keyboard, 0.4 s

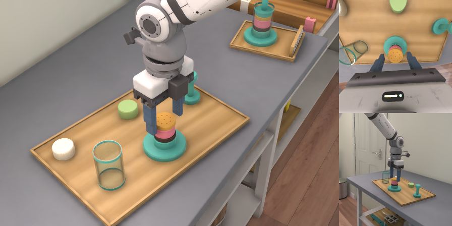R -18 588 641, -1 100 1, 68 0 73, 63. Camera 675, -1 67 74, 100 1 0

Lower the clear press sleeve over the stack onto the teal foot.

> a8 r24 s7
